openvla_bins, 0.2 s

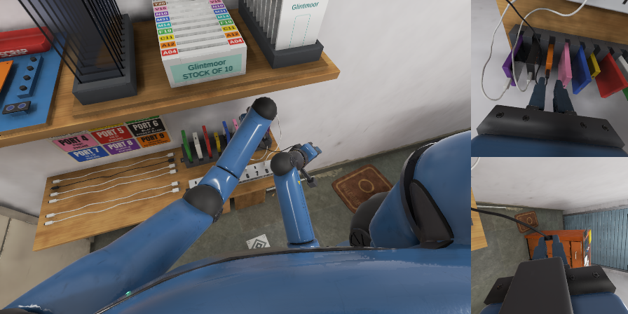R 295 -16 765, 69 -17 70, 48 -62 -62, 15. L 52 -126 825, -14 5 99, -97 21 -15, 20. Base. Camera 839, 0 -52 -86

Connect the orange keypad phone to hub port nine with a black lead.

122 126 129 137 128 146 0 108 143 102 110 128 162 54 128 128 128
